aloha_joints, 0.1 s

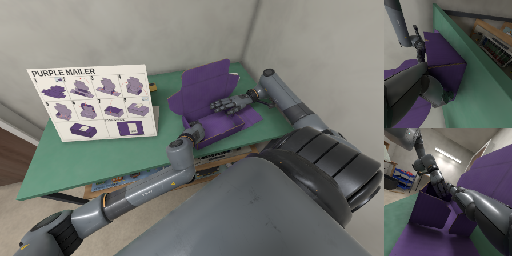R joints -14 54 21 85 125 -97 -78, 366 -430 25, 0 57 -82, 38 76 53, 29, tips 62 102 74, 33 142 97, 6 153 102, -22 141 100. L joints 41 12 -85 104 -10 -56 1, 402 -232 29, 76 -8 -64, 11 99 1, 5, tips 16 -36 122, 24 -56 123, 6 -57 123, -14 -59 120. Torso joints 663. Base. Head -35 55. Camera 109 -43 557, 47 -33 -82, -57 -82 0
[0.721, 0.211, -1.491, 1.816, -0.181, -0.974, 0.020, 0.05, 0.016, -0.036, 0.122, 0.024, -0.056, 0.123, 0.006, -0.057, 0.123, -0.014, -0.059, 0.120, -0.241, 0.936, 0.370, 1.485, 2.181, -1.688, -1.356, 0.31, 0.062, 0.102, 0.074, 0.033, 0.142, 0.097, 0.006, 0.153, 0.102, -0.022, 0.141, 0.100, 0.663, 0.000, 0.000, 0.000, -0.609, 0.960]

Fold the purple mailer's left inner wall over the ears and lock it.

[0.712, 0.243, -1.500, 1.828, -0.234, -0.946, 0.022, 0.00, 0.020, -0.057, 0.114, 0.023, -0.047, 0.119, 0.006, -0.053, 0.122, -0.014, -0.059, 0.119, -0.274, 0.993, 0.426, 1.553, 2.180, -1.699, -1.319, 0.31, 0.059, 0.102, 0.074, 0.033, 0.143, 0.097, 0.006, 0.152, 0.101, -0.022, 0.143, 0.098, 0.664, 0.000, 0.000, 0.000, -0.609, 0.960]
